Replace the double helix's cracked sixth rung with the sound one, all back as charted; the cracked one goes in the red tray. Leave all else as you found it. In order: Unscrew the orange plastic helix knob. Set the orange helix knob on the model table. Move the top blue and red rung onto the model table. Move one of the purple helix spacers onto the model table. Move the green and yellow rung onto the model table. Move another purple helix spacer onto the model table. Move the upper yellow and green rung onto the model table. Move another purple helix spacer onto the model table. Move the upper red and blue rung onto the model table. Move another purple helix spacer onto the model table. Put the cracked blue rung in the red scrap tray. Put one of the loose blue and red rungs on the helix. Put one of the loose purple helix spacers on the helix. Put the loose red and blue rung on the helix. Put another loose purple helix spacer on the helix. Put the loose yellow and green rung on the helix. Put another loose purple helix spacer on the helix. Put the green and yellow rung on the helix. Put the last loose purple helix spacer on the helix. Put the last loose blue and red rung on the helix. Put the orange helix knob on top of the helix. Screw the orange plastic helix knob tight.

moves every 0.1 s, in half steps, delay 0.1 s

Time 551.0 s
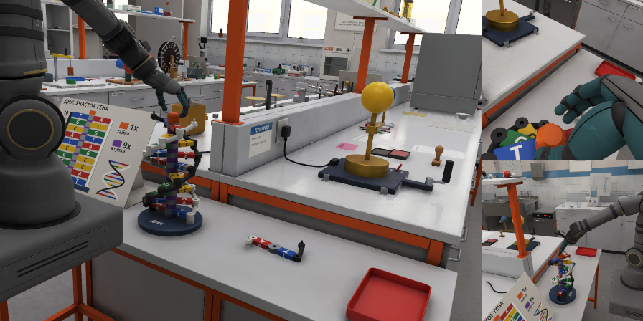C516 R460544510508586550594510467040t512513604i518566605m503566605e410473423

R502520501i500495500
Rt500505500i500495500m500495500
Rt500499500i500495500m500495500
Ri500495500m500495500
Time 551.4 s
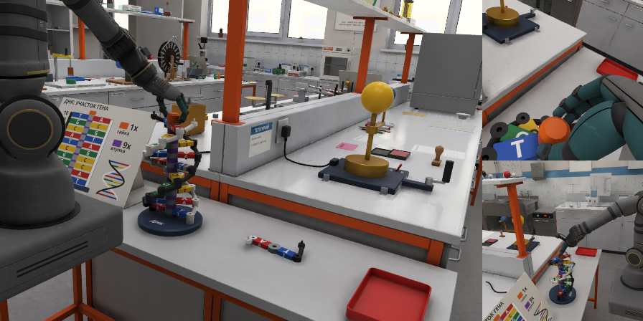C516 R460547510508586550594510467030t513517604i518560605m503560605e413473424

Ri500495500m500495500
Rt500501500i500499500m500500499
Rt501511498i500495498m500499499
Rt502520495i499490496m500496498
Rt502526493i499485495m500492498
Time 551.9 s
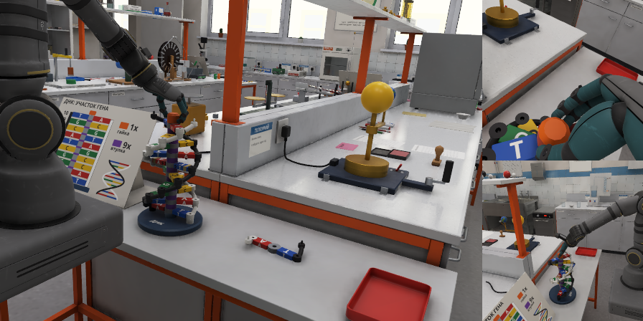C516 R460547510508586550594511467028t513516604i518557605m503557605e413473424

Rt502524493
Ri500484495m500492498
R503498499500498500500
R504498500500482500500t502524492m501492497
R504500500499464502500
